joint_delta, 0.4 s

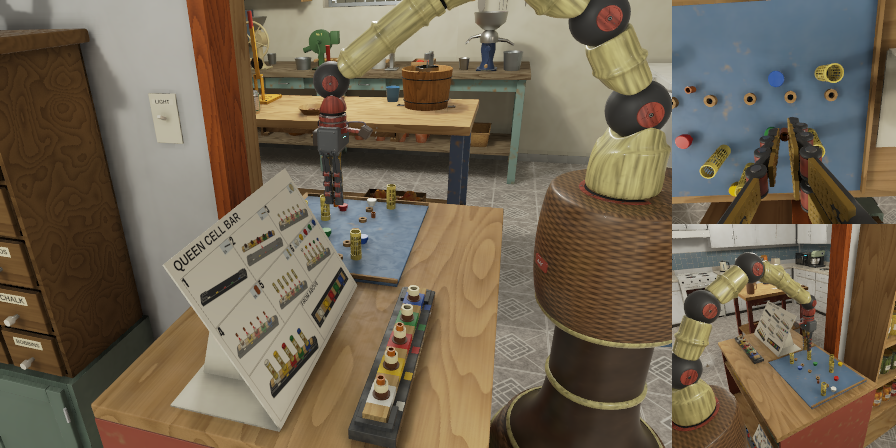R joints 7 31 22 74 -1 53 15, 706 -82 136, 0 -1 -100, 36 93 -1, 10. Torso joints 263. Base. Camera 750 1093 595, -3 -91 -42, -100 5 -4

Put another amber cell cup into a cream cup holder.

R415451517551505485582497
